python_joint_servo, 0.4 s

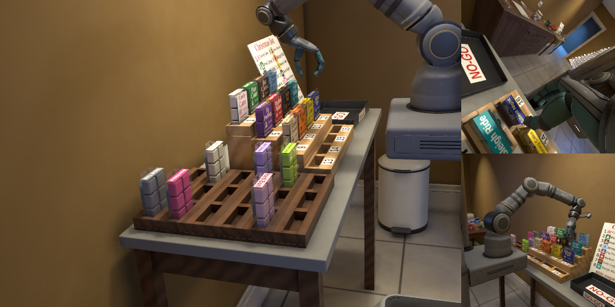R joints -6 41 -35 77 1 98 140, 417 -173 999, 0 2 -100, -98 -19 0, 33, tips 13 16 104, 17 62 105, 3 62 105. Torso joints 572. Base. Camera 128 1277 1259, 35 -88 -32, -94 -33 -10
arm.servo_j([-0.097, 0.723, -0.609, 1.344, 0.012, 1.710, 2.444])
arm.gripper.move(0.033)
arm.move_thumb(0.013, 0.016, 0.104)
arm.move_index(0.017, 0.062, 0.105)
arm.move_middle(0.003, 0.062, 0.105)
torso.move(0.572)
base.move(0.000, 0.000, 0.000)

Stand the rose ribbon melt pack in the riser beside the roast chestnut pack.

arm.servo_j([-0.272, 0.638, -0.543, 1.343, -0.187, 1.651, 2.222])
arm.move_thumb(0.012, 0.016, 0.104)
